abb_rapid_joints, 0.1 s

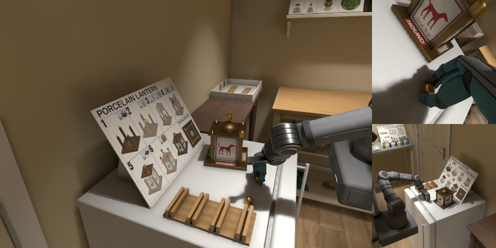R joints 80 -64 109 107 28 58 89, 392 197 14, 1 0 -100, 41 -91 0, 22, tips 13 22 105, 18 57 106, 4 57 106. Torso joints 542. Base. Camera 344 825 459, 39 -83 -40, -91 -41 -3
MoveAbsJ [79.7,-64.4,108.9,106.6,27.9,58.0,88.5], vmax, fine, tool0;
g_MoveTo 21.9;
Set_thumb [12.8,22.1,104.8];
Set_index [17.9,56.6,105.7];
Set_middle [3.5,56.7,105.6];
Set_torso [542.2];
Set_base [0.0,0.0,0.0];

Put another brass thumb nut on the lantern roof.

g_MoveTo 2.4;
Set_thumb [12.8,27.0,104.8];
Set_index [17.9,50.7,105.7];
Set_middle [3.5,50.9,105.6];
Set_base [-0.2,0.2,0.0];
